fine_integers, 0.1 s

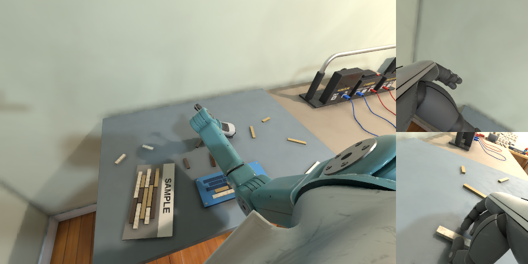R 457 -488 865, 32 -18 -93, -53 -85 -2, 7, tips 18 31 106, 18 62 107, 7 44 73. L 461 95 1454, 22 -83 -51, -94 -32 11, 96, tips 15 12 123, 21 -106 124, 4 -106 125. Base. Head -41 44. Camera 110 -53 1429, 54 -47 -70, -65 -76 0
45725,-48845,86514,28814,-8352,5642,688,1790,3104,10568,1821,6205,10682,668,4378,7294,46101,9474,145360,18849,-12693,9823,9600,1513,1193,12311,2122,-10562,12426,409,-10615,12531,0,0,0,-7112,7750

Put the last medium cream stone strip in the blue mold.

46021,-48964,86014,28825,-8336,5669,743,1790,3104,10668,1821,6305,10782,567,4384,7339,46084,9473,145369,18846,-12695,9824,9600,1512,1192,12311,2122,-10561,12426,409,-10614,12531,-22,3,-5,-7095,7750
